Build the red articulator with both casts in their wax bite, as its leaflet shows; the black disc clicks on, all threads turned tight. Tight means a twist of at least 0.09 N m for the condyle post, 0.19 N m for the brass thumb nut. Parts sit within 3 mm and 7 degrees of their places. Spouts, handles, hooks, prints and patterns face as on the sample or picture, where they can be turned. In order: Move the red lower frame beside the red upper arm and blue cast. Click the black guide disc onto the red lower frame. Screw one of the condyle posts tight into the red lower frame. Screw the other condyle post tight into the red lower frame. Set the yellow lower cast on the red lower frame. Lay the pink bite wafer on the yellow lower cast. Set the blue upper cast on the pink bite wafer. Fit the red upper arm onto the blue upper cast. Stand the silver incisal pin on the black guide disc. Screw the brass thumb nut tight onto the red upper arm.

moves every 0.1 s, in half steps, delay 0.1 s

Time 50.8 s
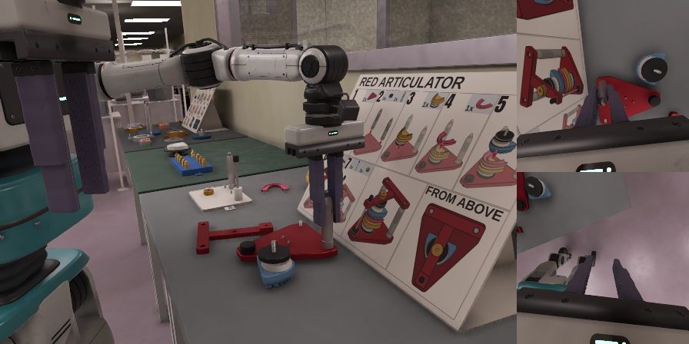C515 R453528340500600500486500401043e397464291 L524567412500600500404500471020e470496465

L500504500500618500500
L500504500500618500500
L500504500502618499500
L500504500502618499500e501500497
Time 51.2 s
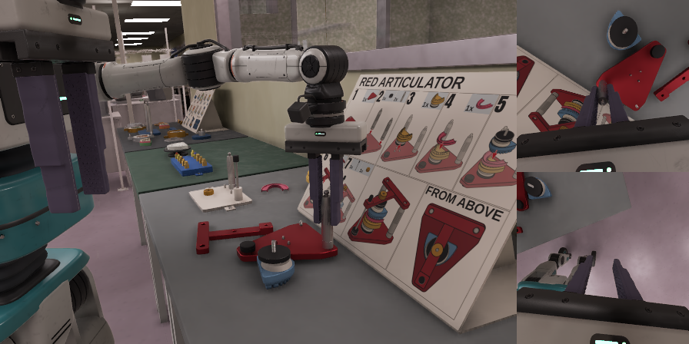C515 R453528340500600500486500401043e397464291 L524567412500600500418500557020e471497465

L500504500500618500500
L500504500500618500500
L500504500502618499500
L500504500500618500500e500502500
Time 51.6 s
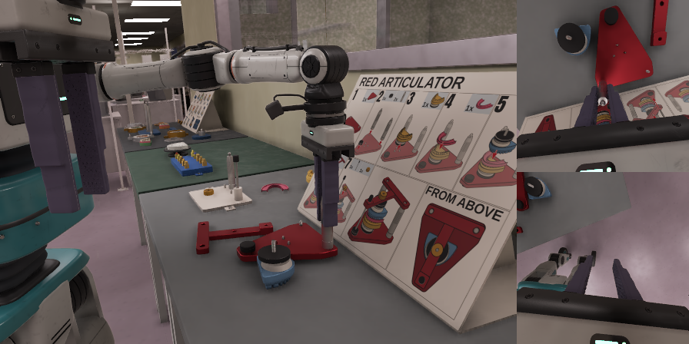C515 R453528340500600500486500401043e397464291 L524567412500600500493500600020e471497465

L500504500500610500510
L500504500502570499508
hold
L500504500500504500500
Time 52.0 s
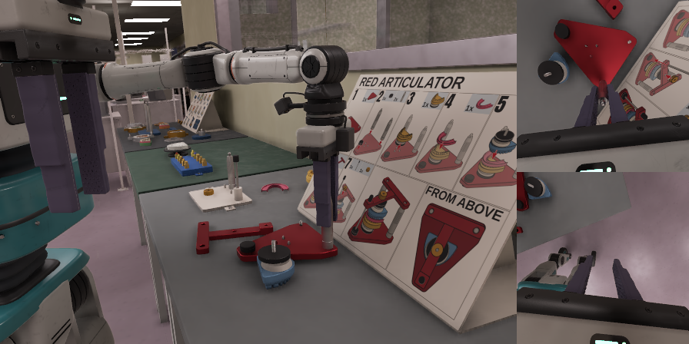C515 R453528340500600500486500401043e397464291 L524567412500600500554500584026e471498464

L500500500499492498500
L500498500499450498500
L500498500500404500500e499494498
L500500500500384500500
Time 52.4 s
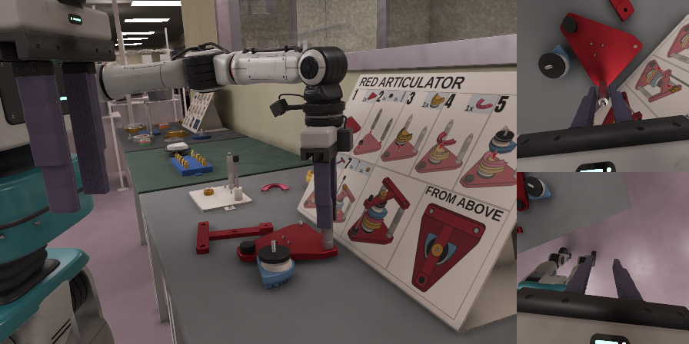C515 R453528340500600500486500401043e397464291 L524568412500600500531500595028e471498465

L502500499500382500500
L500500500500382500500e500494496
L498500501500382500500
L500498500500382500500
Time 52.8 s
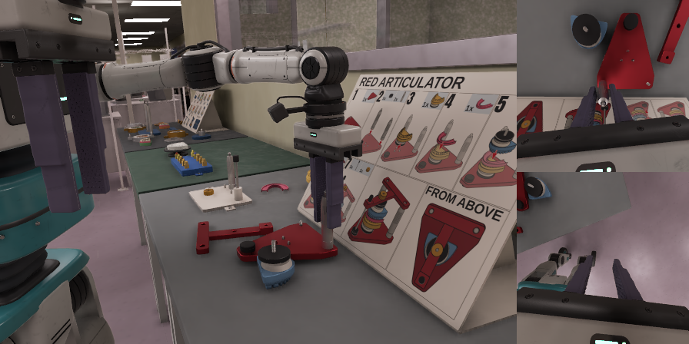C515 R453528340500600500486500401043e397464291 L524568412500600500445500584028e471497464

L500500500500382500500
L500500500500382500500e499492498
L500500500500382500500
L500498500500382500500
